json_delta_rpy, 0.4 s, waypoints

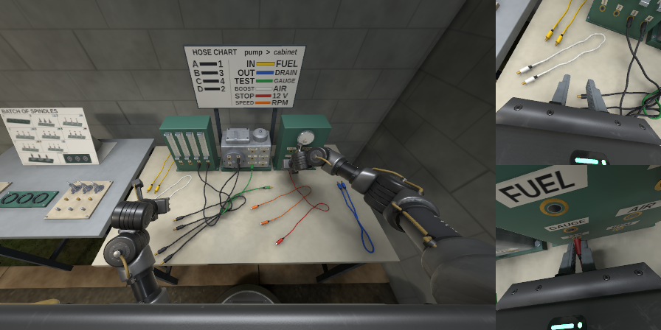R 708 -216 61, 58 1 -82, 2 -100 0, 12. L 450 343 140, 62 18 -77, 18 -98 -8, 31. Base. Head 0 48. Camera 126 0 718, 67 0 -74, 0 -100 0

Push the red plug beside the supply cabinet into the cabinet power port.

{"right": {"position": {"x": 12.8, "y": -0.9, "z": 0.7}, "rotation": {"roll": 0.0, "pitch": -1.2, "yaw": -0.6}, "grip": 0.00}, "left": {"position": {"x": 2.0, "y": -0.6, "z": -1.2}, "rotation": {"roll": 0.0, "pitch": 0.1, "yaw": 0.0}}, "base": {"forward": 0.2, "left": 0.0, "turn_left": 0.0}}
